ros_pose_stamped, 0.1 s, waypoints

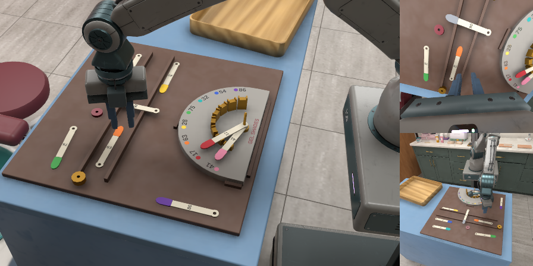R 645 100 976, -1 0 -100, -96 -26 2, 22. Camera 401 770 1657, 9 -69 -71, -99 -14 2
pose: {position: {x: 0.6448, y: 0.1000, z: 0.9758}, orientation: {x: 0.795, y: -0.607, z: -0.004, w: 0.006}}
gripper: {position: 0.0219}

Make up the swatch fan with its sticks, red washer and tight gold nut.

pose: {position: {x: 0.6791, y: 0.1095, z: 0.9646}, orientation: {x: 0.690, y: -0.724, z: -0.001, w: 0.005}}
